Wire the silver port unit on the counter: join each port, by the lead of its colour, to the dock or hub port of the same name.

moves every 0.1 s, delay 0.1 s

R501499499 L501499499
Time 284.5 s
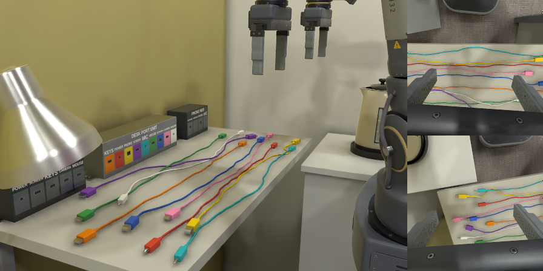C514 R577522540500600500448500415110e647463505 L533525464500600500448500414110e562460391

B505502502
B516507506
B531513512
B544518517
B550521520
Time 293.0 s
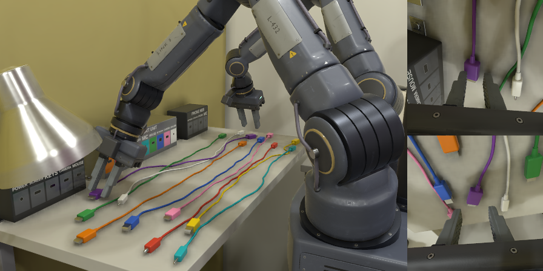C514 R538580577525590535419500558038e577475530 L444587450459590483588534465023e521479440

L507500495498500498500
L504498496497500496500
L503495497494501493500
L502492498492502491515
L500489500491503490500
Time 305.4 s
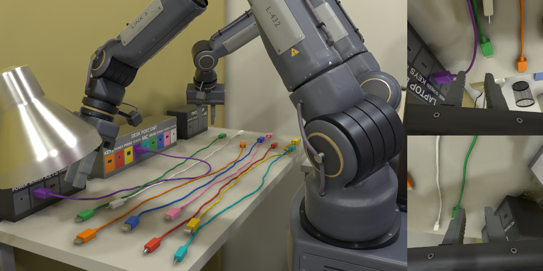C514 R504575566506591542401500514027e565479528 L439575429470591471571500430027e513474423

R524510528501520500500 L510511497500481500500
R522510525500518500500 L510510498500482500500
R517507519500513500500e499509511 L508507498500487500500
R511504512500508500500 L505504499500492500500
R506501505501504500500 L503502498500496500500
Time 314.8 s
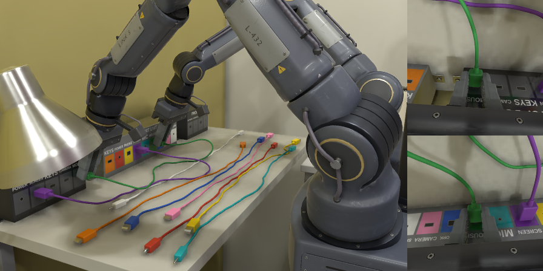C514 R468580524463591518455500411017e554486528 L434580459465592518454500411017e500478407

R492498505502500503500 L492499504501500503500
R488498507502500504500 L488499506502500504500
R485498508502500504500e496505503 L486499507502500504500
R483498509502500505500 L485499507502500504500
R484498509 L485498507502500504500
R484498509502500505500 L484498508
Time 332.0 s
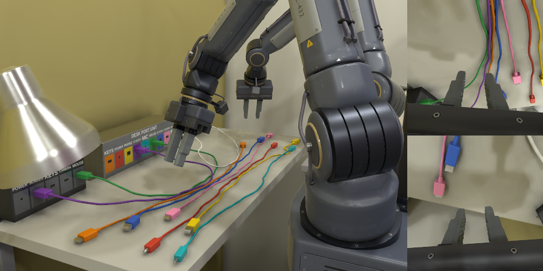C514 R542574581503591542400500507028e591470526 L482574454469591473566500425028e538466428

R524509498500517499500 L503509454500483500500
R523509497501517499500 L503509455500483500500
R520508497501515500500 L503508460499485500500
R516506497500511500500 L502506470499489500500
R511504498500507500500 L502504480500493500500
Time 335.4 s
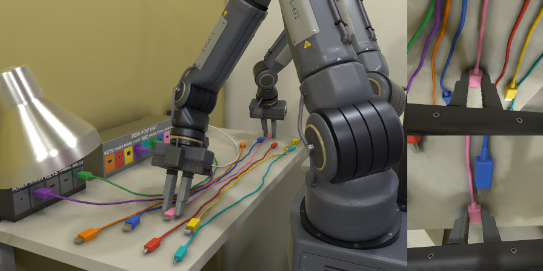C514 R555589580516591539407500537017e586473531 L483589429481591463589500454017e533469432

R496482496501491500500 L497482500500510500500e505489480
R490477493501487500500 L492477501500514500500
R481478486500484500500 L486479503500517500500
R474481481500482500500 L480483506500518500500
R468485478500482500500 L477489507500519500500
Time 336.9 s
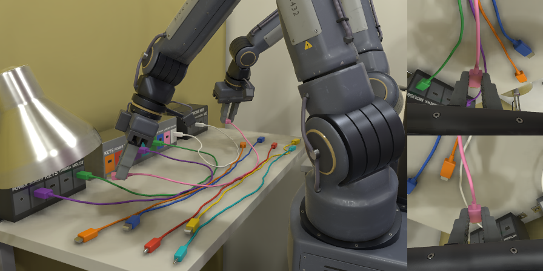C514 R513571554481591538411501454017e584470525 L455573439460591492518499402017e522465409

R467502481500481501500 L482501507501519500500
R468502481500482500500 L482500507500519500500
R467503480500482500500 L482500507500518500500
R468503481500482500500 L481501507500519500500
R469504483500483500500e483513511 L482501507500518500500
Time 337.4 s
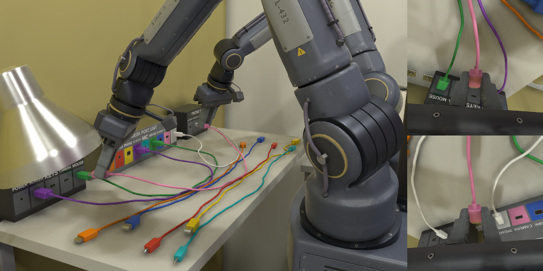C514 R495573544470591530431501428017e576474527 L445574443460591506485500401017e514468403

R472505485499484500500 L482503507500518499500
R475508489499486501500 L484506507500516499500
R480510494500489501500 L486510506500512500500
R485512499500491500500 L489513506501509500500
R491511502500494500500 L492511505501506500500
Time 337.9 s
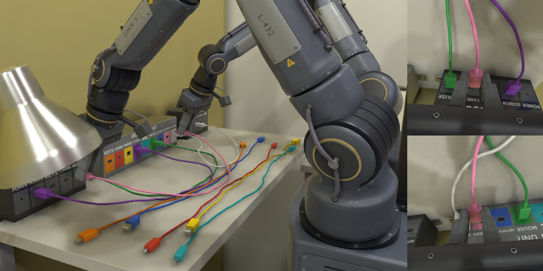C514 R482577538463591521451500413017e568480532 L436577447464592516459500409017e503474400

R495507502500497501500 L495508503500503500500
R498503501
L500501500500501501500
hold
R501499499 L501499499500500500500
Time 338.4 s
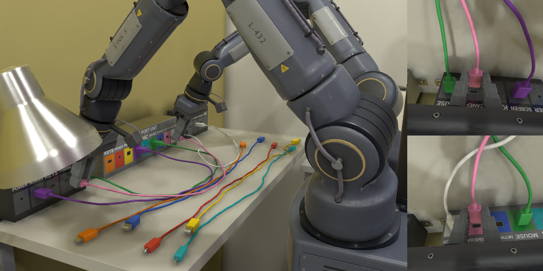C514 R480580539462591519455500411017e566482533 L434581448464592518455500411017e501476400

hold
hold
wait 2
R501499500 L502499500
hold
hold
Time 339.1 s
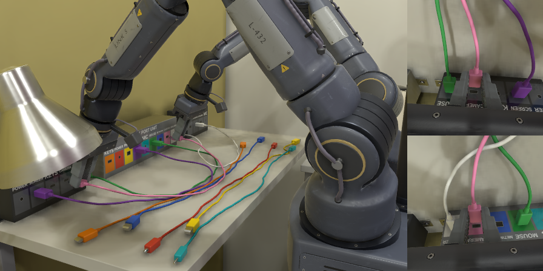C514 R480580539462591519455500411017e566482533 L434580448465592518455500411017e501476400

R501499500
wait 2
R500500500500499500500 L499499500
R498500501 L497499501
R496500503 L495499502
R494499503 L494499503
R493499503501500500500 L493499504
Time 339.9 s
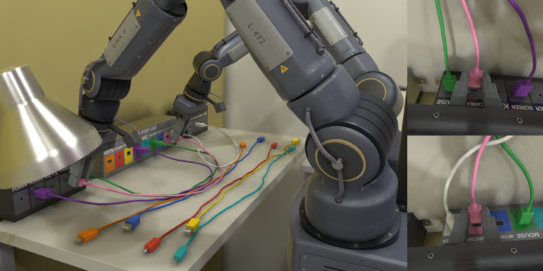C514 R478581540462591519455500410017e565483534 L432580449465592518455500411017e500477401

R493499503 L493500504
R493499504 L493500504500500501500
R493499504 L492500504
R493500504501500502500 L493500504501500502500
hold
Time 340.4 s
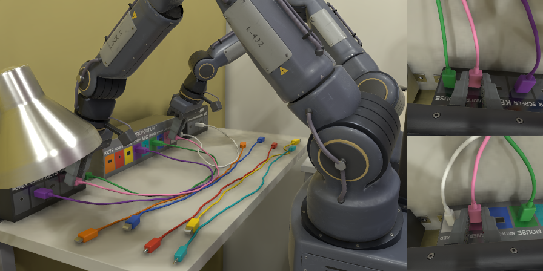C514 R477580541463591519456500410017e564485535 L431580450465592517455500411017e499478402

L494500503
hold
L494500503
R492499505501500502500 L491500505502500502500
R488499507501500503500 L487500506502500503500
R485499508502500504500 L485499508502500504500
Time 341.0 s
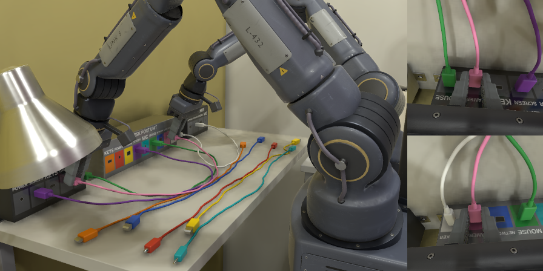C514 R476580541463591519456500410017e563485535 L430580450465592518455500411017e498479402

R484499509502500505500 L483499509502500505500
R484499509 L483499509
R483499509
L483499509503501504500
R484499509 L484499508
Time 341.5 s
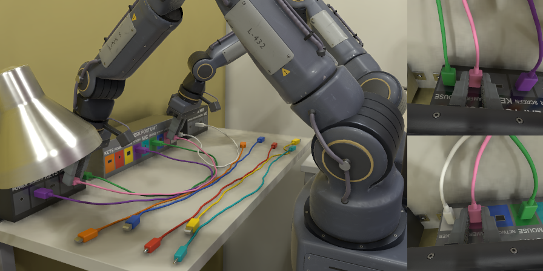C514 R475580541462591519456500410017e562486535 L429580450464592517455499411017e498479403

R488499507502500504500 L488499506502501503500
R493499504502500503500 L493499504501501502500
R498499502501500502500 L497499502501501501500
R501500500500500501500 L501500500500501500500
R502500500 L501500499
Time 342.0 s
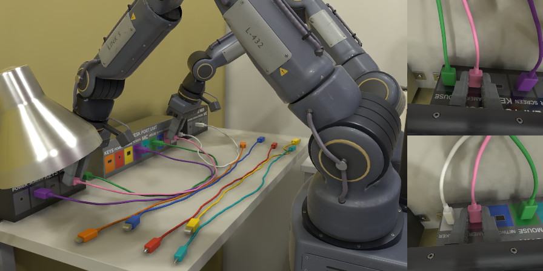C514 R475580541462591519456500410017e563485535 L429580450464592518455500411017e499478402

R502500500 L502500499
R502500500500500500500
hold
L502500499500500499500
hold
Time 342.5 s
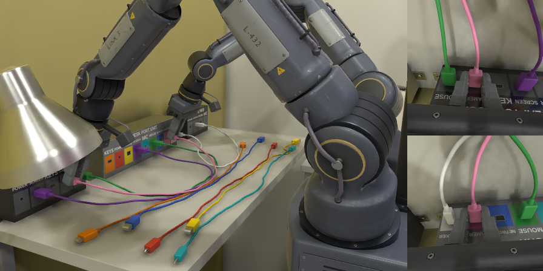C514 R476580541462591519456500410017e564484534 L429580450464591518455500411017e499478402

hold
R503500499500500500510 L502500499500500500510
hold
hold
hold
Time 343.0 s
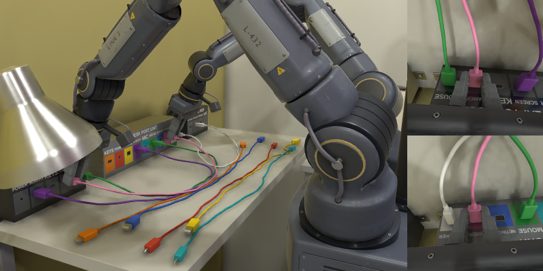C514 R476581541462591519456500410022e564484534 L429580450464591518455500411017e499478401

hold
hold
hold
hold
hold
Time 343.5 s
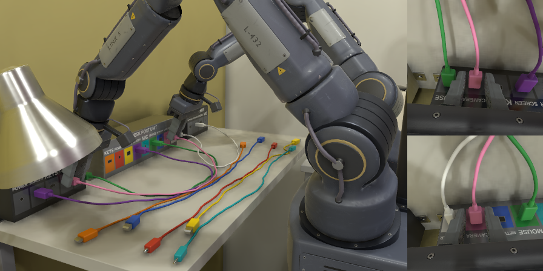C514 R476581541462591519456500410027e564484534 L430580450464592518455500411027e499478401

hold
R501498500 L501498500
R502495499500502500500 L502496499500499500500
R504491499500504500500 L504492498500497500500
R507486498500507500500 L505487496500493500500
R510482499500511500500 L506483494500490500500
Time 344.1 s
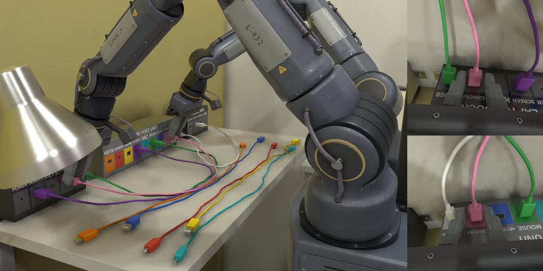C514 R477578541463591520451500413027e565482533 L431578450464592516459500409027e501476401

R512483501500514500500 L506483491500487500500
R514487503501516500500 L506487489500485500500
R516492505500518500500e503493493 L505491488500484500500
R517494506500519500500e503495495 L505494487500483501500
R517495508500519500500 L504494486500482501500
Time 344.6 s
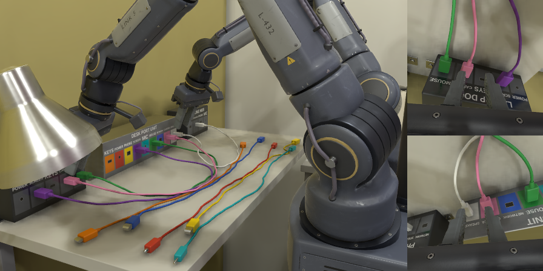C514 R484572543471591530428500431027e568477528 L433572444460592507484500401027e508471404

R517495507500518500500 L504495487500482500500
R518495506500519500500 L505496485499482500500
R519496506500520500500 L506497484499482500500
R521498507500519500500 L507498483500482501500
R524500508500519499500 L508499481500482501500
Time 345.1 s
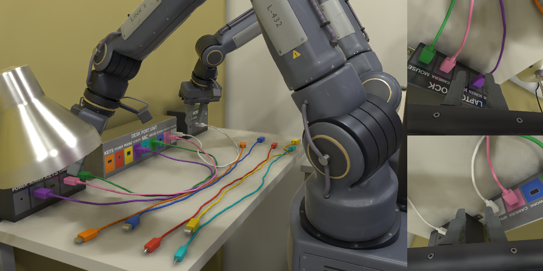C514 R494570547482591538409500459027e570474525 L436570437460591493517500401027e513469408

R527502506500518499500 L509501480500483500500
R529504506500519500500 L510503478500482500500
R530504507500519500500 L511504476500482500500
R529504507500519500500 L512504477499482501500e503499503
R529504506500519500500 L512505476499482500500e502499503
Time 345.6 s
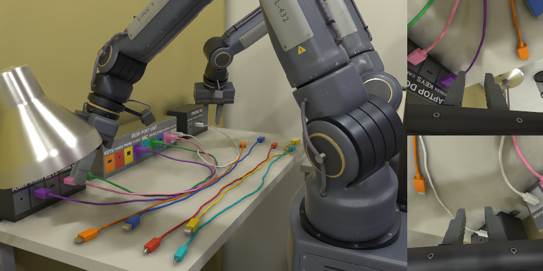C514 R508572551496591542400500491027e573472523 L440572426463591481547500412027e516468410

R528505506500519500500 L512505477500482500500e502500505
R527506506500519500500 L512507478500482500500e501501507
R525508505500519500500 L511508481500482501500
R524509504500519500500 L510509481499482500500
R523510504500519499500 L509509483499482500500
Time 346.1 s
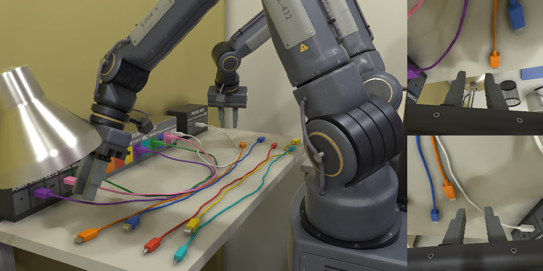C514 R521576553510591541403500525027e574471523 L446576415471591470572500431027e517468414

R522510504500518499500 L509510483500483500500
R520509503500517500500 L509509485500485501500
R515506502500512500500 L507507489500489500500
R510504501500508500500 L505504493500493500500
L502501496500496500500
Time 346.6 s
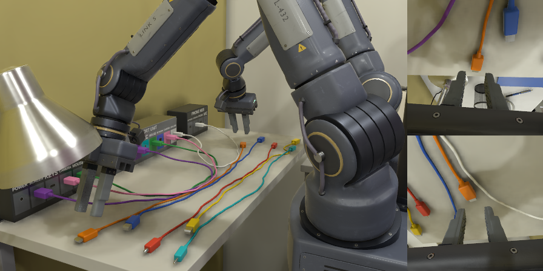C514 R529580555521591537412500548027e573472524 L449580409479591464586500449027e515470417

L502500498
hold
hold
R501500499501498502492
R502502499503495504500
R503504498504491507500
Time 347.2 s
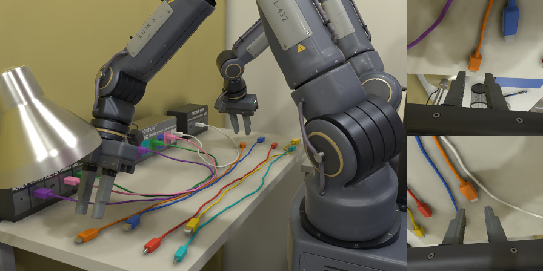C514 R529580555519591538412499547027e574472523 L449580409479591463587500451027e515470417

R503505498504488510500
R503505497504487511500
R503505497504486511500
R503505496504486511500
R503505496503487511500
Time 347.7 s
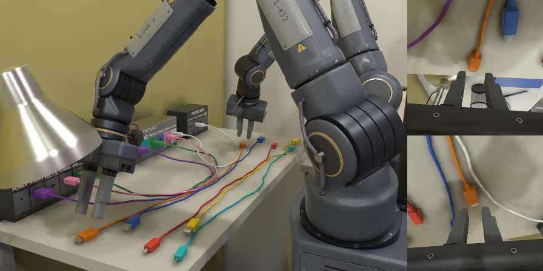C514 R531583554494589546406480526019e582468521 L449580409479591463587500450027e515471417

R502506496502489510500
R502507497501492507500
R501508497500495504500
R501506498
R505503499
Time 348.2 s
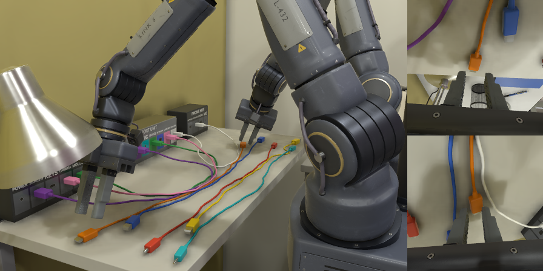C514 R531587553476586545406467512019e583468522 L449580409479591463587500450027e515471417

R509501499
R512501498
R512500498
R509499500500501496500
R506496501500502493500
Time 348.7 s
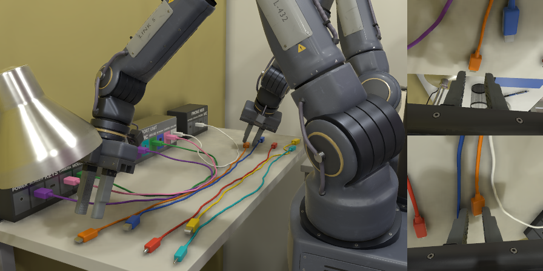C514 R535587552476586545406467512019e586467521 L449580409479591463587500450027e515471417

R502492500499503489500
R500488499498503486508
R496487497497503484500
R493487496497504484500
R493490495497503487500
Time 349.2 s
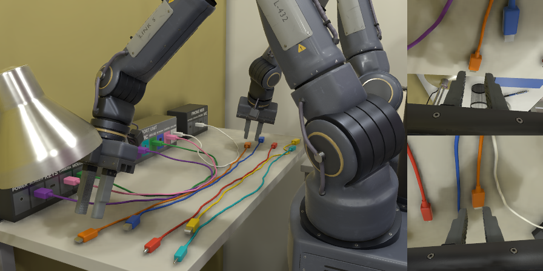C514 R535582552498590544402489517027e582467520 L449580409479591463587500450027e515471417

R495493496498502492500
R498496498499501496500
hold
hold
hold
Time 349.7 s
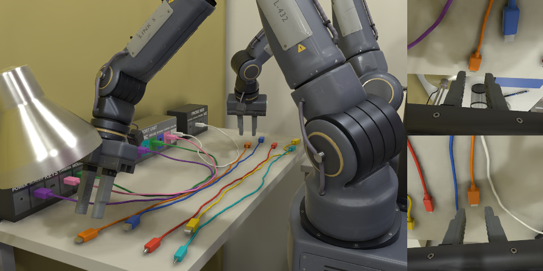C514 R533580551509591541402501520027e579468520 L449580409479591463587500450027e515470417

R501505500501501501500 L500505499500503500500
R502511499501502501500 L499510498500506500500
R502517499500502500500 L498517497500507500500
R502520499500502500500 L498520497500506500500
R501516500 L500516498
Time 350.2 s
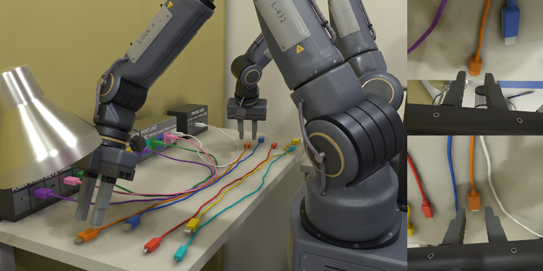C514 R533585551509591541403500522027e574470521 L449585408476591465583500444027e512473419

R501509499 L501510499
R502503499
hold
L501499500500501500500
R500500499500500500473 L501500500500501500473
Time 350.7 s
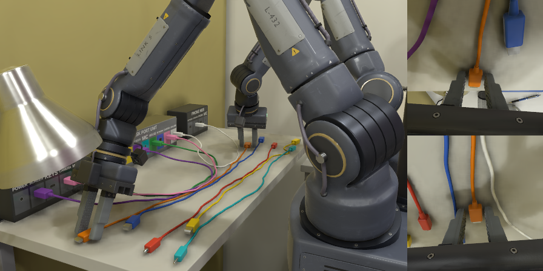C514 R533589551510591541403500523027e572471522 L449589408476591465582500443027e511474420

hold
hold
R501499500
hold
hold
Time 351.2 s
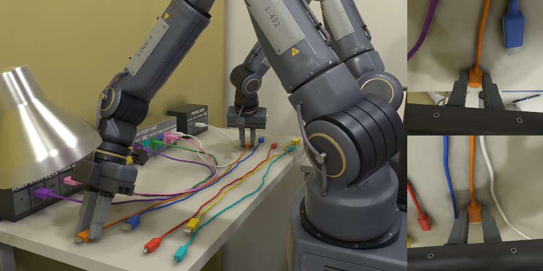C514 R533589551510591541403500523017e572471522 L448589408475591465581500442017e511474421

R501498499 L501499499
R500494499500498500500 L501494499500502500500
R499488499500495500500 L500488499500505500500
R496480494500491500500 L499481502500509500500
R490474487500487500500 L497477504501513500500
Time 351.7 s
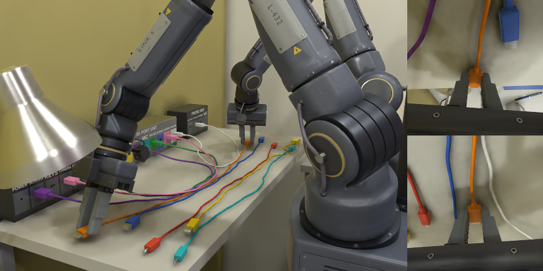C514 R532585550507591542401500516017e576469520 L448585408473591467577500437017e513471417

R480475477500485500500 L495479509501517500500
R471478468500484500500 L493483513500518500500
R465481461500484500500 L491487516500519500500
R463482458500484500500 L491489517500519500500
R464484458500484500500 L492490517501519500500
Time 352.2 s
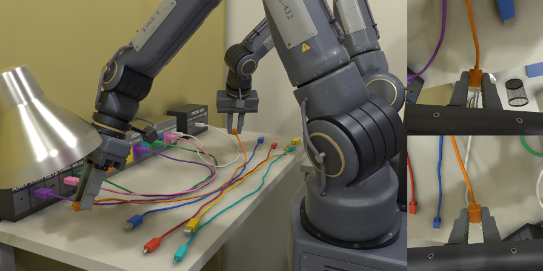C514 R517574534495591542401500489017e577467515 L444577415465591478554500416017e517467409

R464484458500484500500e486502494 L492490517501519500500
R463484457500483500500e484504495 L492491517501519499500
R462486458500483500500 L492493517500519499500
R460492460500483501500 L493496516500519500500
R458498461499482501500 L493498515500519500500
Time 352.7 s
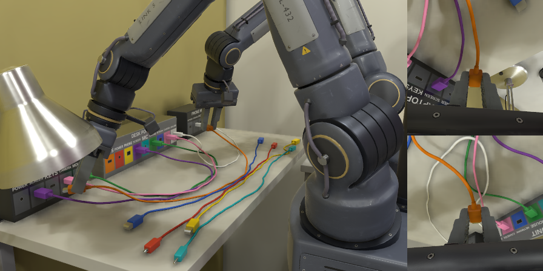C514 R498567513483590539408500460017e568469511 L440573424460591491522500403017e515467403

R456504462499481500500 L493499515500519500500
R455507464500481500500 L494500515501519499500
R455508465500481501500 L494501515501519499500
R454508463500481501500 L494501514500519500500
R455508464500481501500 L495501515500519500500
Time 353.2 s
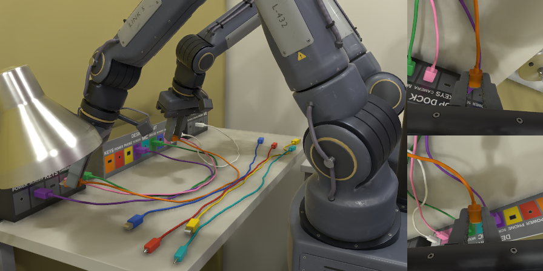C514 R474570494472591531427500432017e551476506 L436574431461592505488500401017e511469398

R456509466500481501500 L495501515500519500500
R458510468500481501500e470525494 L494503514500518500500
R464511475500484501500 L493506512500516500500
R472513486499487500500 L492510511500512499500
R480514496499491500500 L491513509500509499500
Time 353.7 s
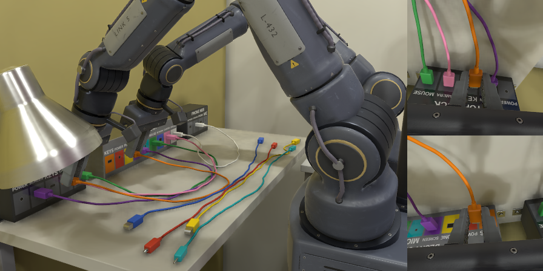C514 R454576480464591521450500413017e536488502 L432577438464592516460500408017e504474394

R489512502500495501500 L493511506500506500500
R494509503500497501500 L496507504
L499503502
R501500501500499500500
hold
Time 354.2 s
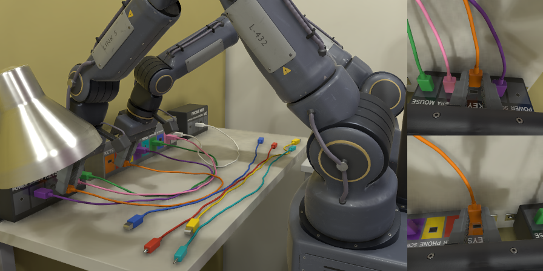C514 R450580480462591519455500411017e534491503 L429580440465592517455500411017e500477395

hold
R501499501
L501499500500501500500
hold
R499500501 L499498501
R497500502500501500500 L497498502
R495499504 L495499503
